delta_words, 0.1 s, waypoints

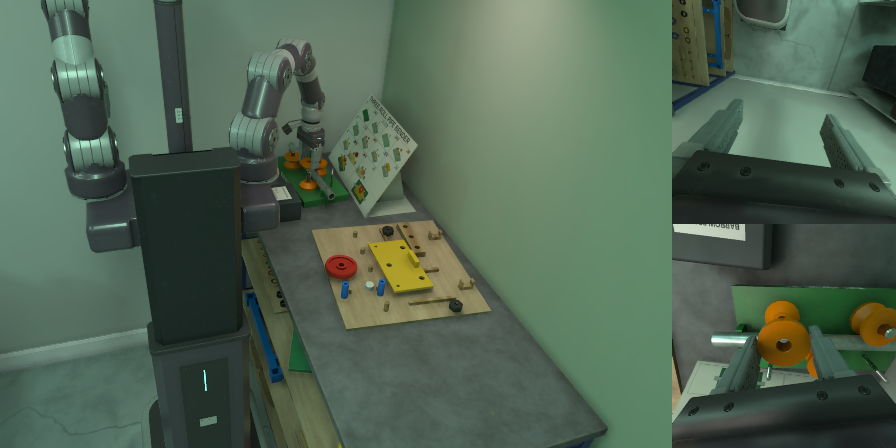R -15 951 1701, 0 100 -1, -60 1 80, 59. L -635 715 1459, 0 100 0, -95 0 -33, 94. Base. Camera 1082, 5 58 81, 100 -8 0

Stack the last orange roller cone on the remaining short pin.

R right 2 down 10 near 3 cw 1 close 10 L away 1 B500500500
